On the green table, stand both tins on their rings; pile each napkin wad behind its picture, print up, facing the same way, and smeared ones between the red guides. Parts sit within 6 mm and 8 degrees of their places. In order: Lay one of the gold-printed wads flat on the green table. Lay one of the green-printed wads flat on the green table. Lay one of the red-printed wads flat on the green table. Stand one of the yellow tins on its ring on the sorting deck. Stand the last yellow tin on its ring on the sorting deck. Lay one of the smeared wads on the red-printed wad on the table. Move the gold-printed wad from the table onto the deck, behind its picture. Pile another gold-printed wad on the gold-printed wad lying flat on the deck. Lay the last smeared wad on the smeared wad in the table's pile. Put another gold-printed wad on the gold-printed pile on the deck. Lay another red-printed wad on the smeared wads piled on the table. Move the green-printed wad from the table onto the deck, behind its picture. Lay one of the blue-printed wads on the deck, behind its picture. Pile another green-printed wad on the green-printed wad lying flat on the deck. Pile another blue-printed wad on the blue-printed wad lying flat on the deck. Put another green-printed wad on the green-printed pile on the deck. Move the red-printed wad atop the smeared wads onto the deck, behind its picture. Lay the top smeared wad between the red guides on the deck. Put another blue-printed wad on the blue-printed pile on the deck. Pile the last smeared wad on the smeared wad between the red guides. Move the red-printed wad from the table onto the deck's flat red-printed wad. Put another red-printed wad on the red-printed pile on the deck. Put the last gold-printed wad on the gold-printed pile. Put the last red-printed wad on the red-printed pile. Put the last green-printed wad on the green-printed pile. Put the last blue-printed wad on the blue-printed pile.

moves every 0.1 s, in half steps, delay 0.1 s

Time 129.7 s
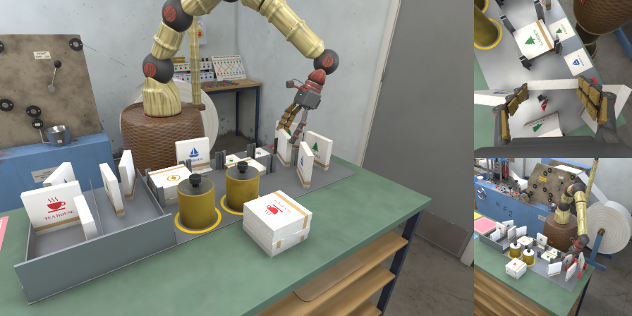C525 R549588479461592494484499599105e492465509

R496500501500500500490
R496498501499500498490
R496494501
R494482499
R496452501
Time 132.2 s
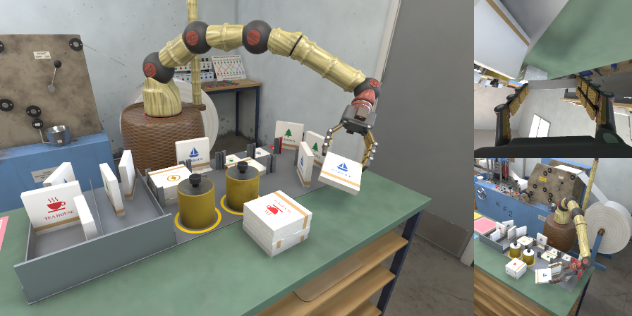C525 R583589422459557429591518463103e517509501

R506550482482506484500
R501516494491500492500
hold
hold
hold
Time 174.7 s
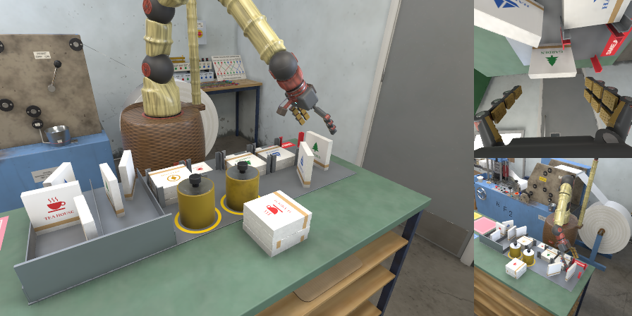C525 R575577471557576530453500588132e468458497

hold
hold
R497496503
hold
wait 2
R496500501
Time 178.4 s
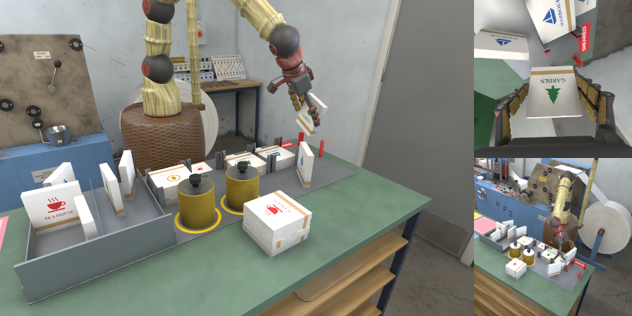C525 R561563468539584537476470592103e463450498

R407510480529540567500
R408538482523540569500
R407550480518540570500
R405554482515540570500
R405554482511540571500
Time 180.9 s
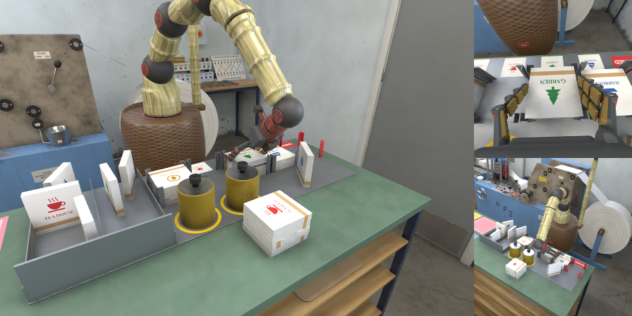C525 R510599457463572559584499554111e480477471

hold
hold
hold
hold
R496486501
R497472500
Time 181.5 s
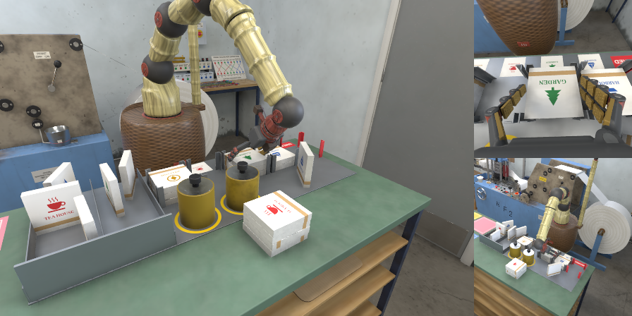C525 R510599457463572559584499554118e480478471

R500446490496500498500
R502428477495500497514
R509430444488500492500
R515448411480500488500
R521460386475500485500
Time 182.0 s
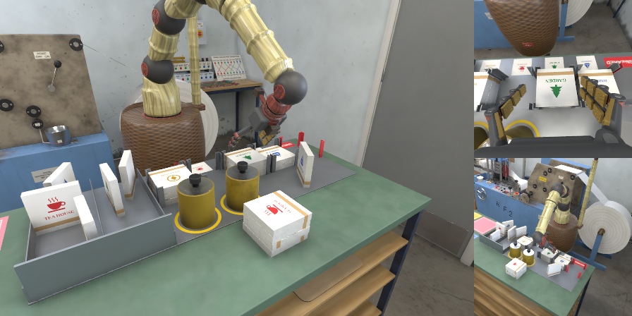C525 R512584448467578554584499554118e476470473

R526466376472500481500
R523466373469500481500
R525464375468500480500
R523468376468500480500
R525476375469498481500
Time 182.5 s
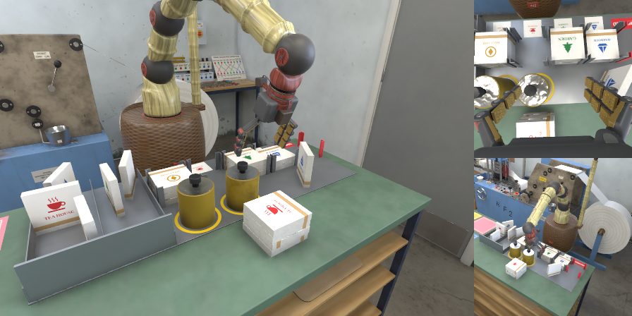C525 R518576418480592534584499554132e471468468

R524500370468498482500
R526524371466500481500
R522548387471500483500
R517554409475500485500
R509540444483500488500
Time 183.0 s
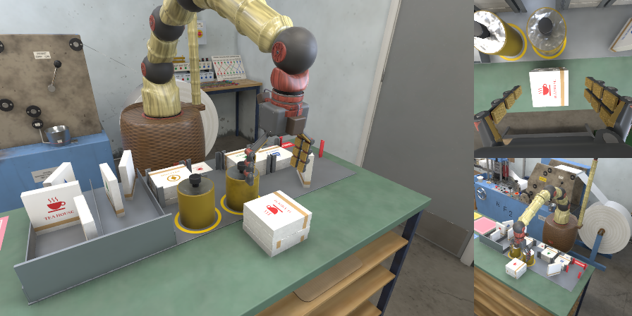C525 R526580382497600506584500554132e470475460

R503518472
R499506493495498497500
hold
hold
hold
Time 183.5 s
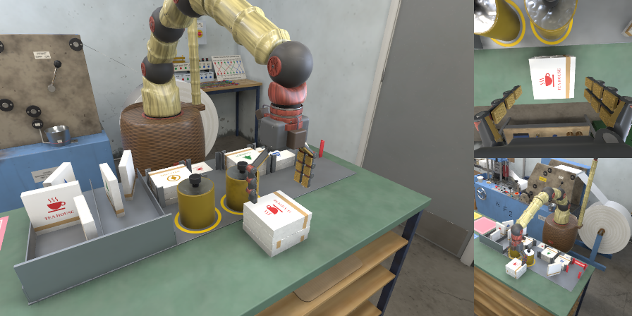C525 R527585376501600500584499554132e470479457

hold
hold
R497500503
R497506503
R497522503
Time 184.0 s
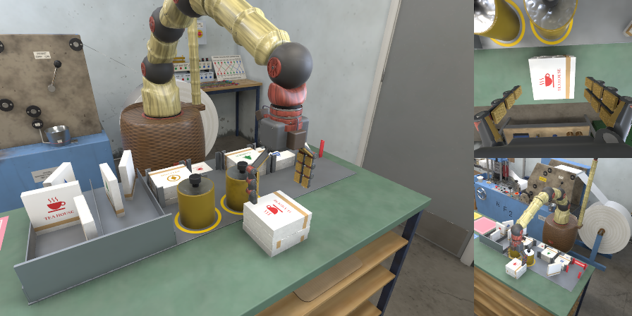C525 R527585376501600500584499554132e470479457

R497536500
R497544500
R497540500499500498460
R497528503499500498460
R495512504500500500460
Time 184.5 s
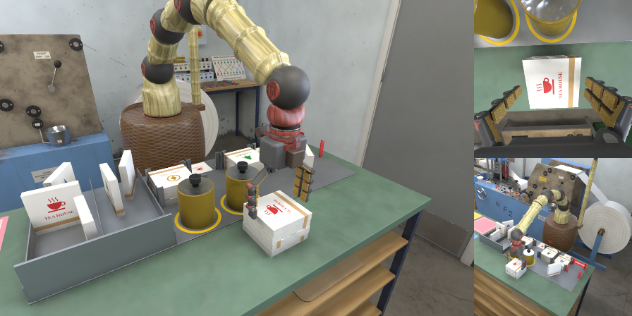C525 R527596376501600500584499554132e471483455

R497500503
R498498501500500500460
R498496501500500500460
R496496501500500500460
R496496501499500498490
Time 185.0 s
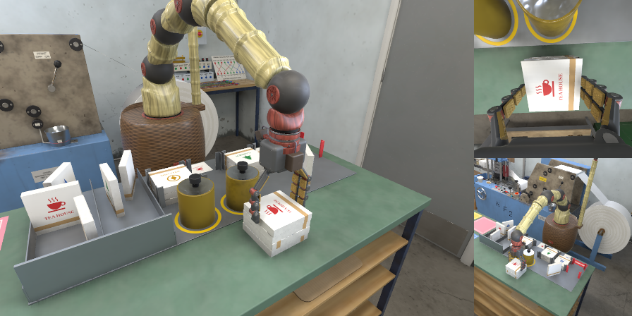C525 R528597376500600500584500554113e471485455

R496498501499500498490
R497498503500500500490
R498498501500500500490
R498498501500500500490
R496498501500500500490
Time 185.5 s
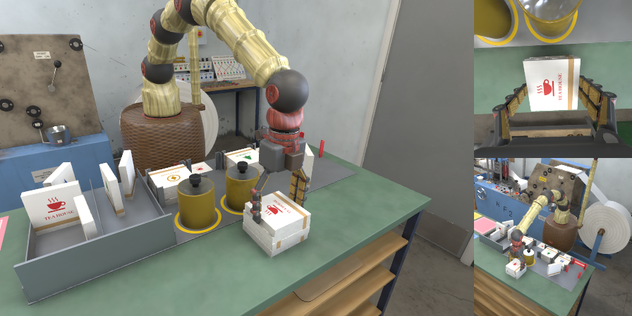C525 R527597376501600500584499554106e471484455

R496492501
R496478501
R497446503500500500490
R493412508500496500490
R480382524500484500490
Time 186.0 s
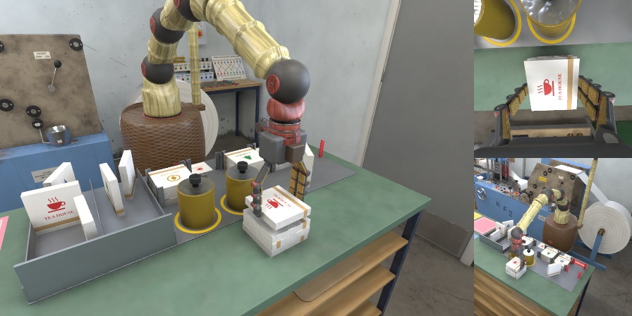C525 R527590376501600500584500555103e470482456

R466374543500470500500
R445402572500450500500
R430446595501434502500
R421486605503426503500
R419508607503424503500
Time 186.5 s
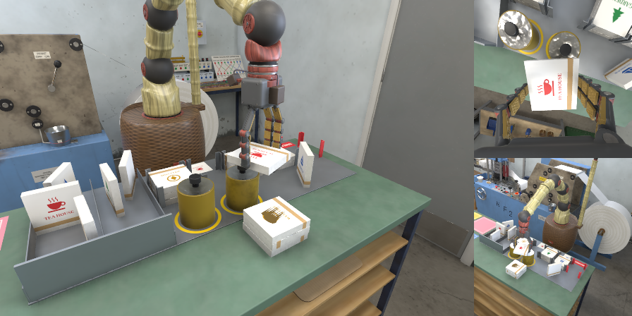C525 R515567394501600498553501585103e459458472

R419522607504422502500
R420524608503422500500
R417530611501422502500
R416540612501422502500
R427562600501430502500
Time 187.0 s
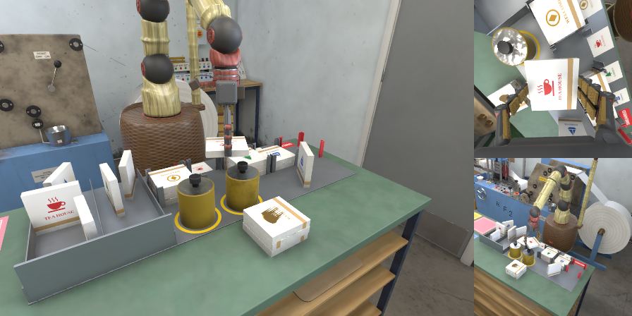C525 R493574423501600498482502598103e445444492

R440578582501442502500
R460566553503462503500
R479536525503480500500
R490512510
R494502505500498500500
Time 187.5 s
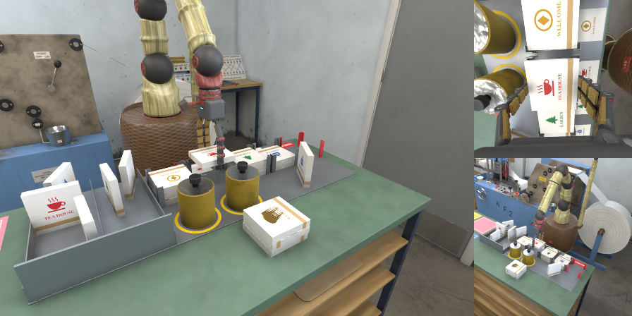C525 R482590438501600500446501584103e441443497

hold
hold
R497498500
R497504500
R497514503
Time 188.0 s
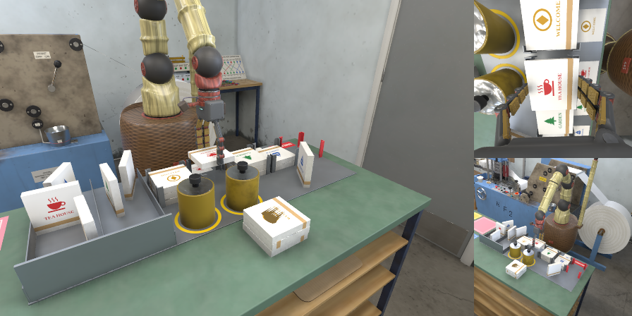C525 R482590438501600499446501584103e441444497

R497526503
R498538501
R497548500
R496552501
R497550500
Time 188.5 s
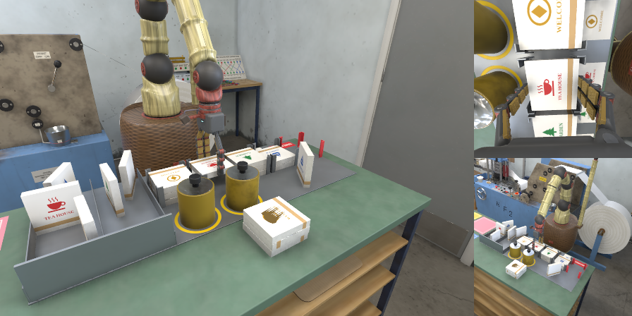C525 R482601438500600500446500584103e445448492

R498542501
R498530501500500500529
R497516503
R497506503
hold
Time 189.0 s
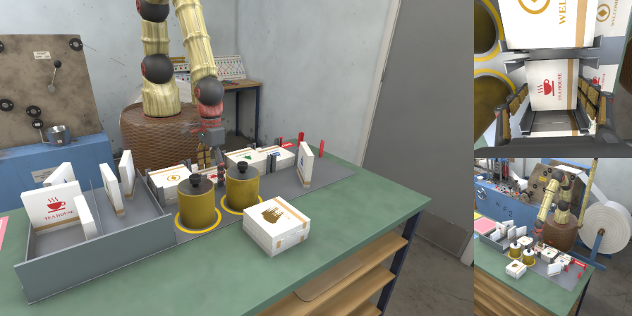C525 R482610438500600500446500584104e449453486

R497498500
R497498500
hold
hold
hold
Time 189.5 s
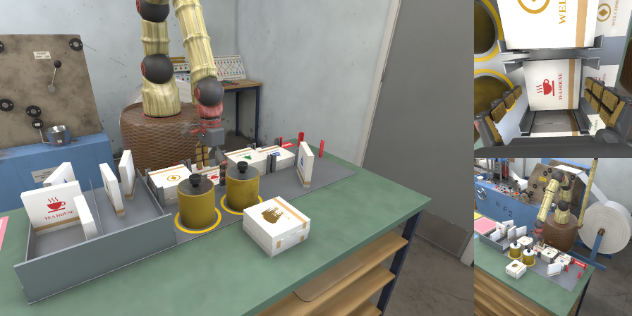C525 R482610438500600500446500584132e449454486

R498490501
R497478500
R497446500
R497416500
R499394498500502500500
R503392495500506500500
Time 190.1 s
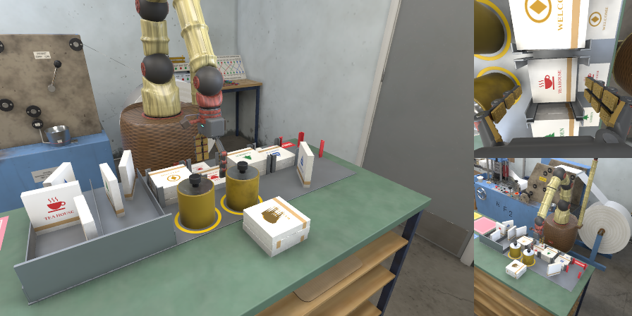C525 R482600438500600500446500584132e445448492

R517420476500518500500
R530454455503532500500
R552484424503552500500
R571494396500570500500
R577500391500578500500
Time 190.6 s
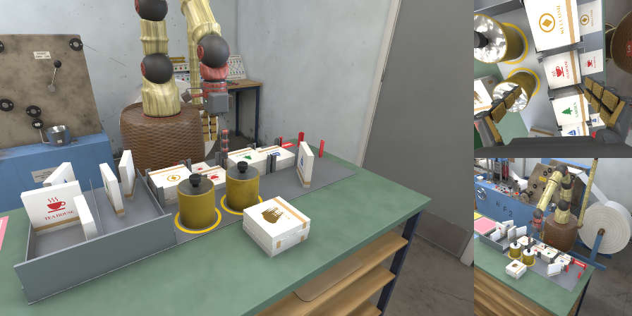C525 R489583429501600500468500595132e444444493

R575498396499578498500
R572496398497576500500
R572494395497576500500
R575496393497578500500
R575500393496578498500
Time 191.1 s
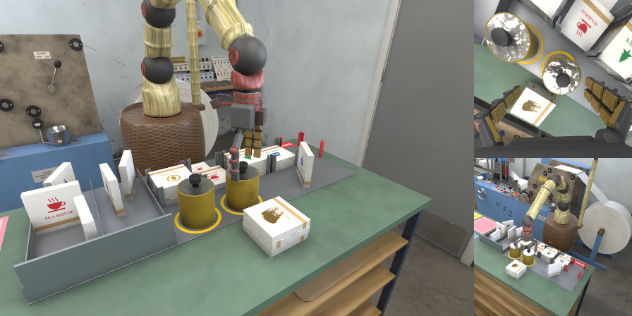C525 R510583399500600501540499592132e459459473

R567514405496568498500
R552524424497554497500
R530526455497534497500
R514518479496516498500
R502506496
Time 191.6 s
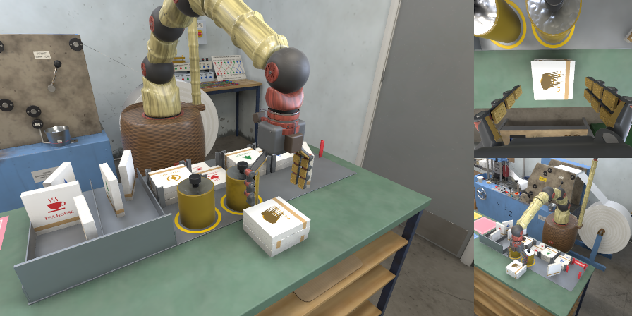C525 R527588377500600501583499555132e470479457

R498498501
hold
hold
hold
hold
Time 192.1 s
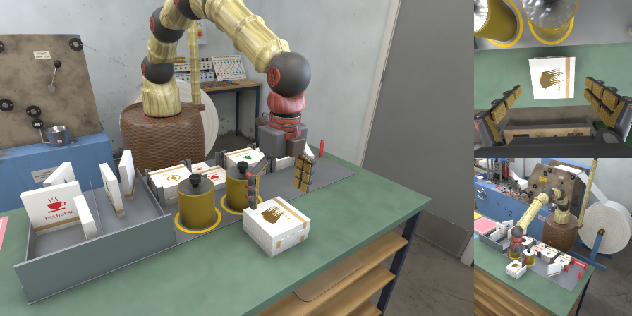C525 R527589376500600500584500554132e470481457

R496500501
R496506501
R496524501
R498538501
R497546503
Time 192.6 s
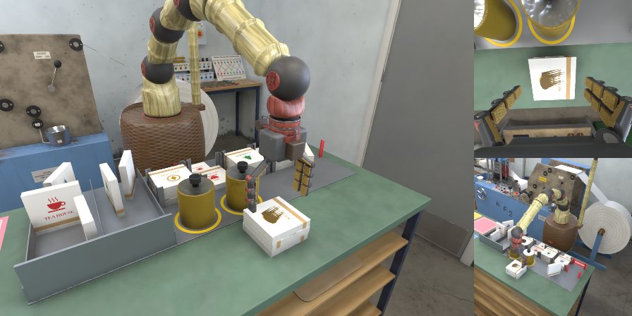C525 R527592376501600500584500554132e471482456

R497544503500500500460
R497528503499500498460
R497510500499500498460
hold
R497498503
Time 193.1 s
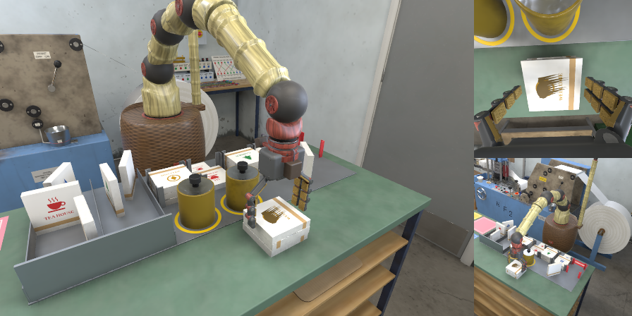C525 R527602376501600500584500554132e472486454

R497498503500500500460
R498498501500500500460
R497496500502500499460
R496498501502500499490
R496498501500500500490
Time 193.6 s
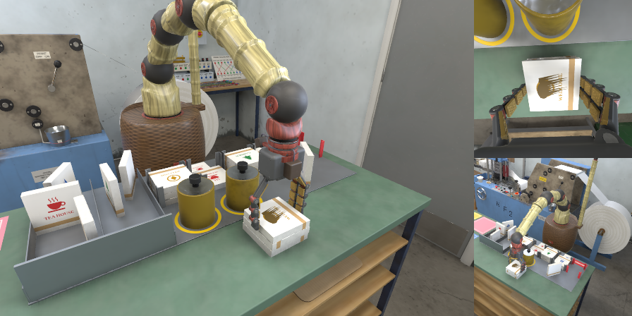C525 R527602376501600500584499554109e472487454

R497498503500500500490
R497498503500500500490
R497498503500500500490
R499492508500496500490
R502480519500492500500
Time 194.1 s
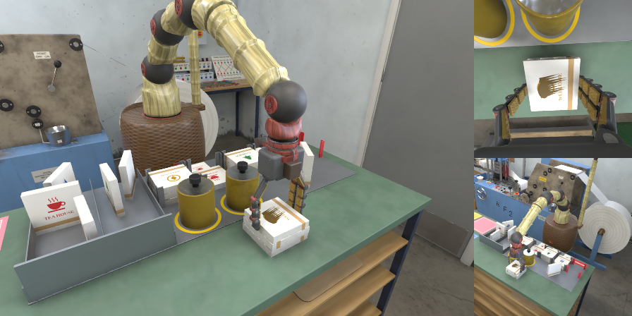C525 R527602376501600500584499554106e472487454

R512448544500484500500
R522414572500474500490
R532392603500462500490
R538390623500452500490
R540418629500450500500
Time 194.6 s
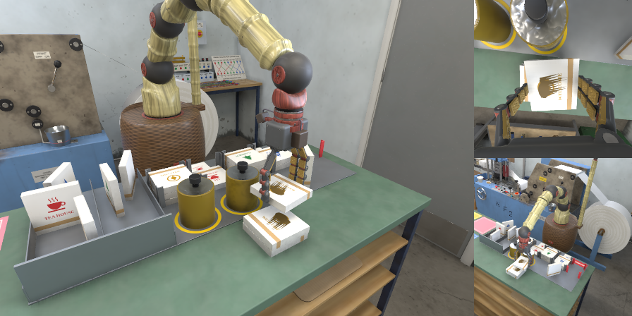C525 R532587391501600500572499570103e471472466

R541456627503452500500
R540484622504452502500
R540494622503452500500
R540498625502452499500
R538496626502452499500
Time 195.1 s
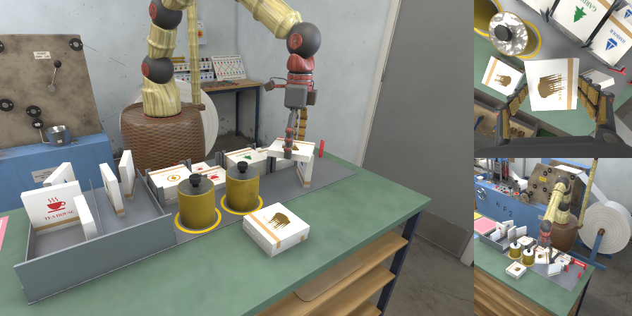C525 R544576425501600499533500594103e472457486

R538498626503452500500
R538498623503452500500
R538498623502452499500
R540500625502452499500
R539508628502452499500
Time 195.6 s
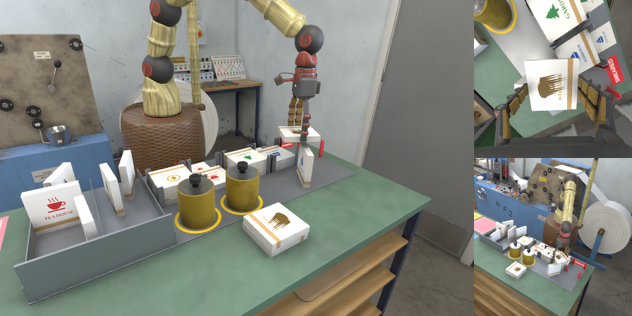C525 R555576459501600499488501599103e474453502

R539520628503452500500
R535542610503458500500
R529558587502466499500
R516550554502478499500
R506526526503490497500
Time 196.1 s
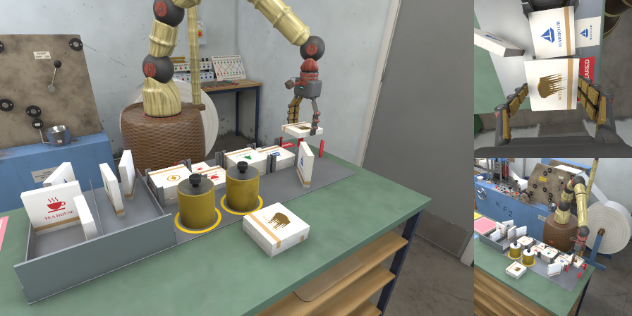C525 R565585490500600500450500587103e482456514

R499506508503496497500
hold
hold
hold
hold
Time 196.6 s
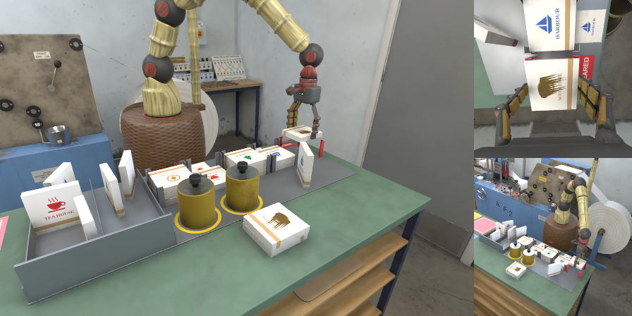C525 R566589493501600501446500584103e484457515

hold
R497498503
R498504504498500501500
R500514503
R498526501
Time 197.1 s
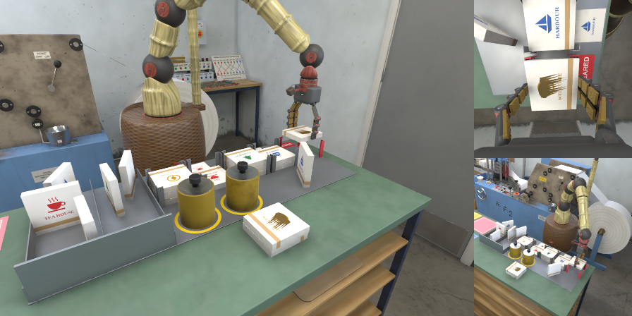C525 R566590494500600500446500584103e484458515

R497540500
R496548501
R496552501
R497550500
R497542500499500498500
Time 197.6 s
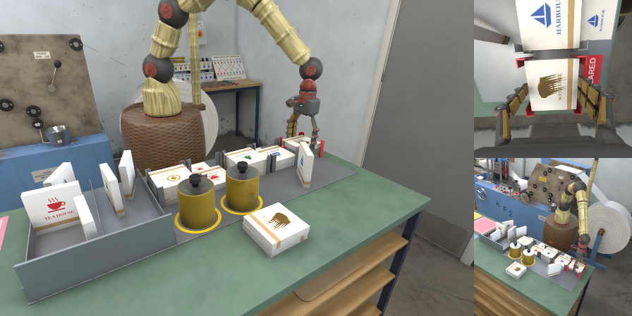C525 R566602494500600500446500584103e489464514

R498532501499500498529
R497518503
R496508501
hold
hold
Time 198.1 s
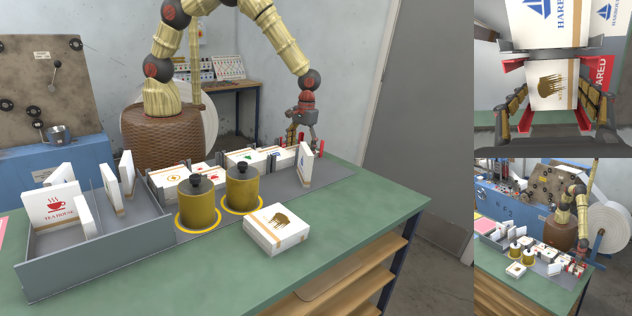C525 R566611494500600500446500584107e493468513

hold
hold
hold
hold
R497488500
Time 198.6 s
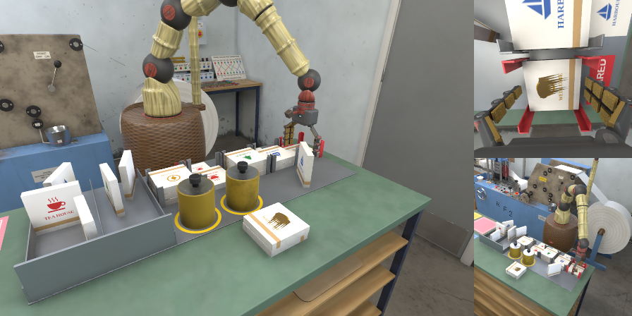C525 R566610494500600500446500584132e493468513

R497472500
R496438495500502497500
R493408485501506492500
R489400458502514480500
R483414431503524469500
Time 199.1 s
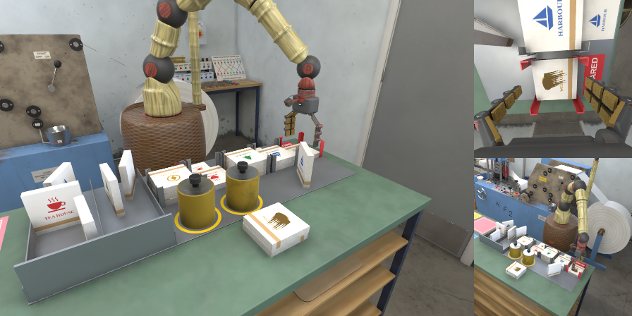C525 R566599492503600500447502585132e486461514

R478438407506530457500
R477456392509534451500
R475466389512534452500
R478468397513532453500
R479472404513528456500
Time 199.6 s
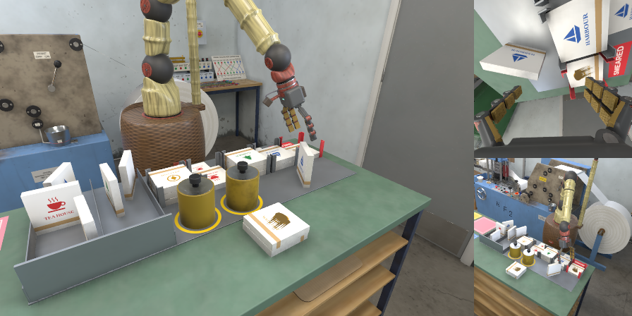C525 R561582464545590501479509597132e464451506

R479472411514526457500
R481474420515522462500
R487480446509514472500
R494488474503506485500
R498494494
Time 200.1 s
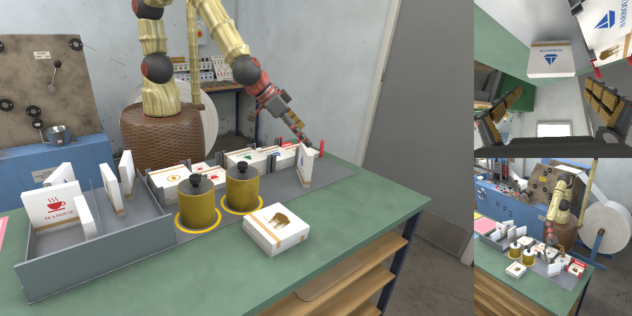C525 R556577444570571499500501600132e451459500

R498496501
hold
hold
R496500501502500499500
R496508501
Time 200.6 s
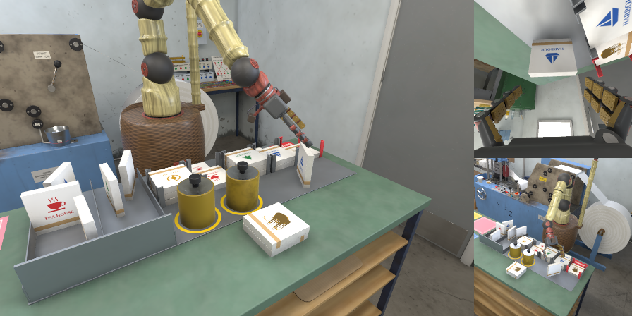C525 R556577443571570499500501600132e450460500

R497528500
R498548501
R497566503
R497572503500500500500
R496566501
